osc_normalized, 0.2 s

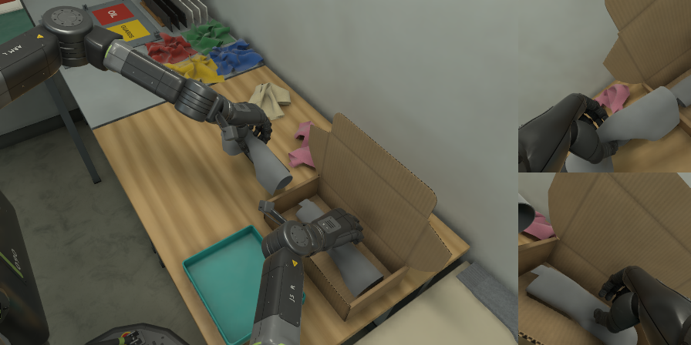R 626 -147 64, 36 2 -93, 93 4 36, 22, tips 15 29 124, 21 65 125, 4 66 125, -12 64 122, -27 66 110. L 584 134 146, 14 0 -99, -99 1 -14, 33, tips 16 -20 125, 21 -69 126, 4 -68 126, -13 -65 121, -28 -62 109. Base. Camera 218 -460 841, 35 55 -76, 84 -54 0

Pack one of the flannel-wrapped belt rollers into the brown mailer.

[-0.007, 0.002, 0.001, 0.000, 0.000, 0.000, 0.68, -0.002, 0.015, 0.000, 0.000, -0.019, 0.000, 0.000, -0.016, 0.000, 0.000, -0.020, 0.000, 0.000, -0.023, 0.000, 0.000, 0.000, 0.000, 0.000, 0.000, 0.000, 0.61, 0.000, 0.000, 0.000, 0.000, 0.000, 0.000, 0.000, 0.000, 0.000, 0.000, 0.000, 0.000, 0.000, 0.000, 0.000, 0.000, 0.000, 0.000]
